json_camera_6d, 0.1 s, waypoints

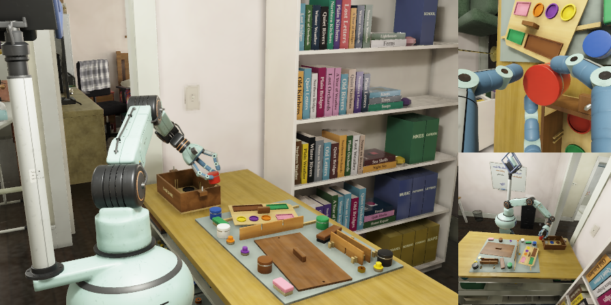R -60 80 1906, 76 65 3, -62 71 33, 41, tips 0 -23 143, 29 11 145, -29 11 146. Base. Camera 1586, -1 -96 -28
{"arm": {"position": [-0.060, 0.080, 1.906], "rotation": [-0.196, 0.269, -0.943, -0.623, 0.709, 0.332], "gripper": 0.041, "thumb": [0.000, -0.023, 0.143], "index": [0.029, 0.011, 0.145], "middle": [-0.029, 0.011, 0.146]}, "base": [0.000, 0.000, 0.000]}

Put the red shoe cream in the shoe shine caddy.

{"arm": {"position": [-0.060, 0.079, 1.907], "rotation": [-0.190, 0.270, -0.944, -0.620, 0.713, 0.329], "gripper": 0.026, "thumb": [0.000, -0.022, 0.143], "index": [0.014, 0.008, 0.141], "middle": [-0.014, 0.008, 0.141]}, "base": [0.004, 0.000, 0.000]}
